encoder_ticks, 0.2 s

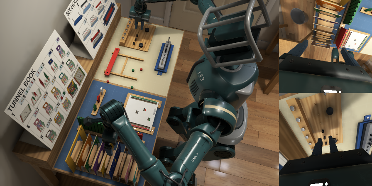R joints 89 64 -92 86 -89 87 -68, 488 -403 898, 0 2 -100, -100 1 0, 22. L joints 114 72 -88 105 -75 113 -144, 384 372 1084, -1 0 -100, 0 -100 0, 110. Torso joints 349. Base. Camera 223 770 2067, 11 -53 -84, -97 -26 4
3059,2782,1004,3028,1033,3033,1278,22,3350,2870,1051,3245,1196,3335,411,110,349,0,0,2048

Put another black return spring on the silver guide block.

3032,2759,955,2985,1027,2956,1259,22,3350,2870,1051,3245,1197,3336,411,110,349,0,0,2048
